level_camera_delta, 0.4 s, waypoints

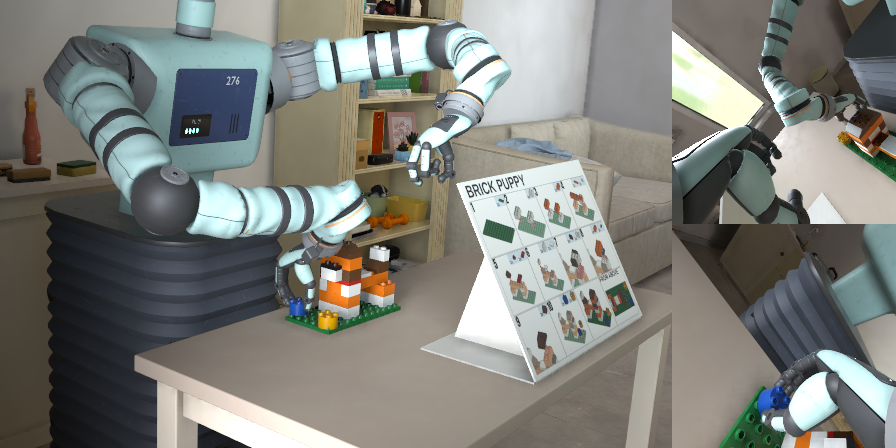R -43 434 1355, 11 99 12, -76 1 64, 24, tips 13 19 104, 18 56 105, 4 56 105. L 159 226 1330, 0 100 0, 70 0 71, 28, tips 13 -12 91, 13 -67 92, 5 -37 62. Base. Camera 467, 1 22 98, 100 -5 0

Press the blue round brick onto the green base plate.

R500508501500500500485t501522493i499488496m500491496 L500500500500500500501t500499500i500500500m500500500 B500500500
